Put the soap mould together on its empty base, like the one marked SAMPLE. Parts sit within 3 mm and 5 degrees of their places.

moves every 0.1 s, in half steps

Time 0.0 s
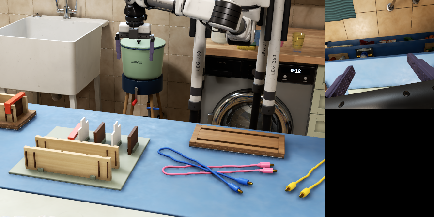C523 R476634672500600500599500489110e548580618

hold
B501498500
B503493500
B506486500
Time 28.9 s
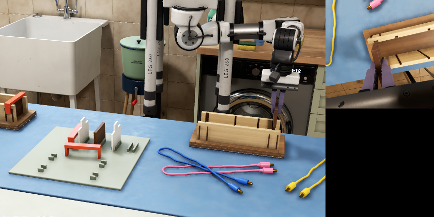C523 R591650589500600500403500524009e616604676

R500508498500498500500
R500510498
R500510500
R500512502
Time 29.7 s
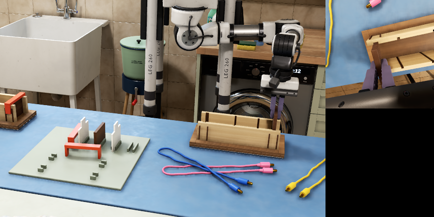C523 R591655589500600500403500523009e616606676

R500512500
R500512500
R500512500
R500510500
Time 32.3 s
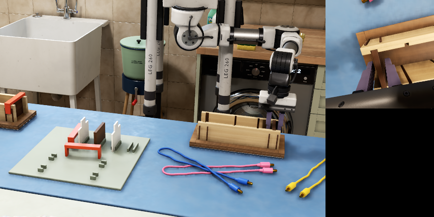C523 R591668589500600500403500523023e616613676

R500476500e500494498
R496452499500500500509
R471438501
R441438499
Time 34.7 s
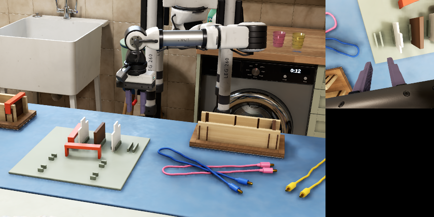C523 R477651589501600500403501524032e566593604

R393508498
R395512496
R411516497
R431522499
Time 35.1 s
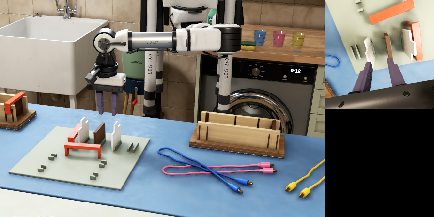C523 R456653588501600499403501524032e546594597

R462524499
R486524499
R500516500
hold
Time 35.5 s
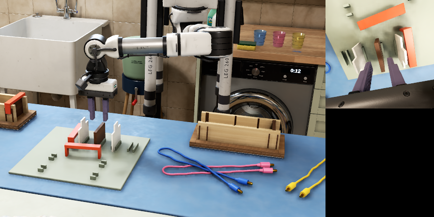C523 R451658588500600499403501524032e541596596

hold
hold
R500526500e503524496
R500552500e501536494
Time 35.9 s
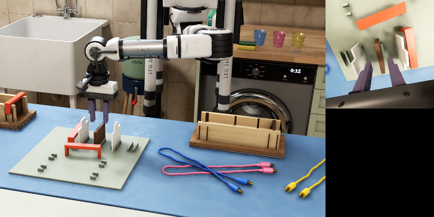C523 R451661588500600499403500524032e541597595

R498558500e497530495
R498544500500500500468
R500532502
R500520500
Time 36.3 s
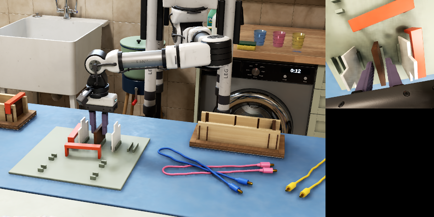C523 R451670588500600499403500524018e540602595

hold
hold
hold
R500476500
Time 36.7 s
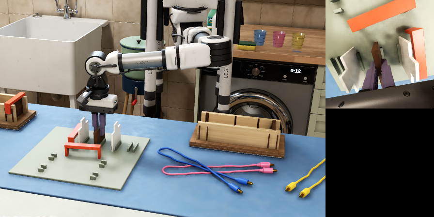C523 R451670588500600499403501524009e540603595

R502448498
R508416500
R520400504
R545404509
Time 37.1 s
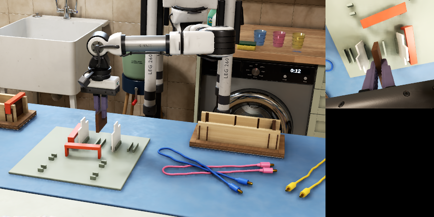C523 R453653589500600499403500524009e543595596

R571420512
R593442516
R604460520e598488541
R610478521e603504546
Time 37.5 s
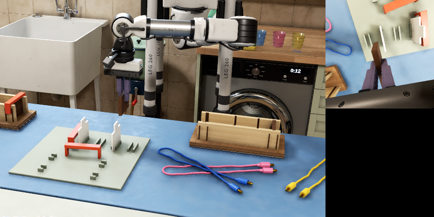C523 R473641592500600499403500524009e560589603

R612488520
R612496520
R614500522
R614502522
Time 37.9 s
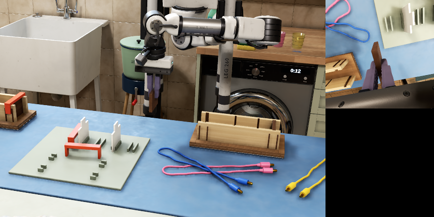C523 R496641596500600499403500524009e582591615

R612502522
R610502519
R612506520
R612510520e570534601
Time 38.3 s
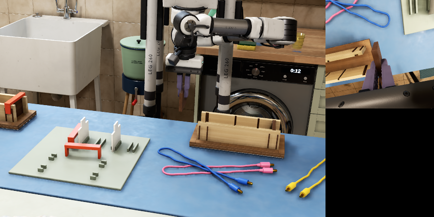C523 R520642600500600500403500524009e600596634

R608514521e561520607
R588524517e544498598
R563530512e529498573
R531532506
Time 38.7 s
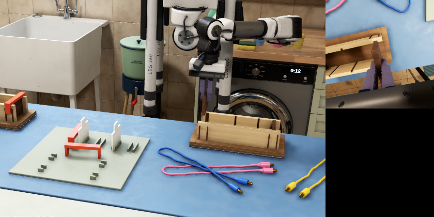C523 R537647603500600500403500524009e610598653

R510528502
R500516500
hold
hold
R500500500
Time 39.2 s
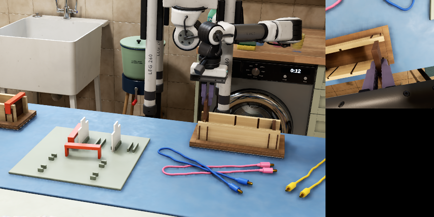C523 R537650603500600500403500524009e611600655

R500502500
R500506500
R500508500
R498510500
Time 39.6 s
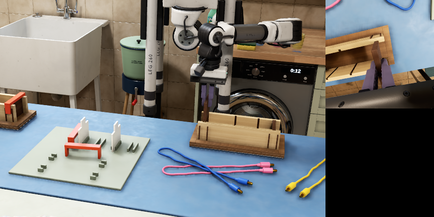C523 R537651603500600500403500524009e611600655

R498512500
R500512500
R502512500
R500512500
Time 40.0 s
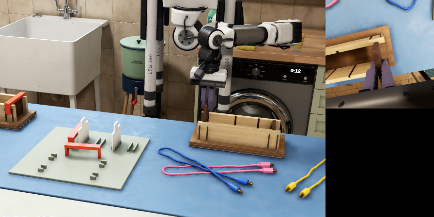C523 R537653603500600500403500524009e611602655

R500512500
R500512500
R500512500
R500512500
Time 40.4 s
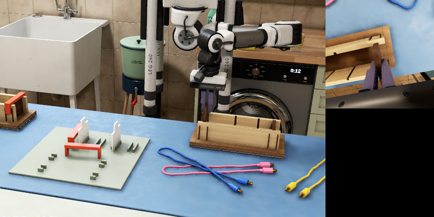C523 R537656603500600500403500524009e611603654

R500512500
R500510500
R500510500
R500512500
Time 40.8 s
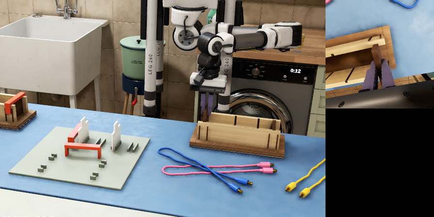C523 R537658603500600500403500524009e611604654

R500512500
R500512500
R500512500
R500512500
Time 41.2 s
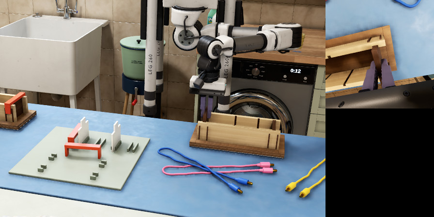C523 R537661603501600500403500524009e611605654

R500512500
R500510500
R500510500
R500512500
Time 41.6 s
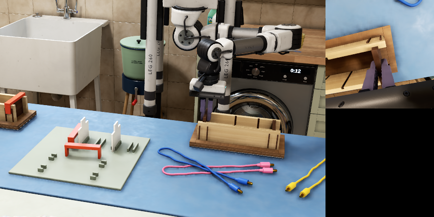C523 R537663603501600500403500524009e612606654

R500512500
R500512500
R500512500
R500512500
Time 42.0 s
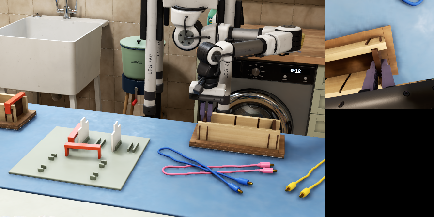C523 R537666603500600500403500524009e612607654

R500510500500498500514
R500508500
R500504500500500500500
R500502500
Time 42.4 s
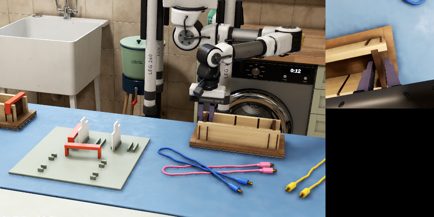C523 R537667603501600500403501524023e612608654

hold
hold
hold
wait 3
R500476500
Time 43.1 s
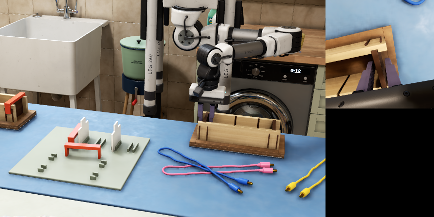C523 R537667603500600500403500524023e612608654

R498452500500500500504
R480432498
R454426495
R429440490
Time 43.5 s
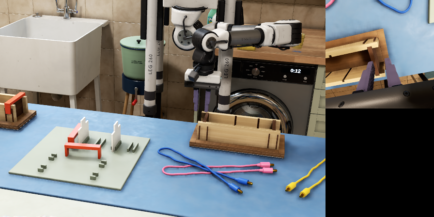C523 R531653602500600500403500524023e609601650

R409460488
R399476487e442476399
R395482486
R395490486
